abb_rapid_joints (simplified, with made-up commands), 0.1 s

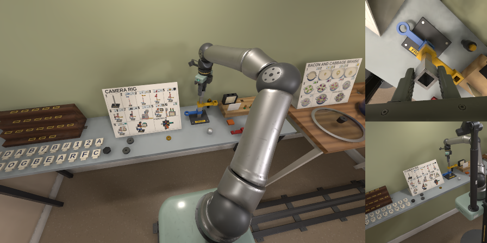R joints 42 47 59 79 -40 76 -27, 625 -84 228, 0 0 -100, 70 -71 0, 35. Torso joints 533. Base. Camera 8 137 721, 64 -11 -76, -17 -99 0
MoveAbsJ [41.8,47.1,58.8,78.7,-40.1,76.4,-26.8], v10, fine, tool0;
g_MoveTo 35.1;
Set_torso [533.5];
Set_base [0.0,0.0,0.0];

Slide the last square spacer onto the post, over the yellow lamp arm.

MoveAbsJ [41.9,48.4,58.2,80.5,-41.4,74.0,-25.8], v150, fine, tool0;
g_MoveTo 25.2;
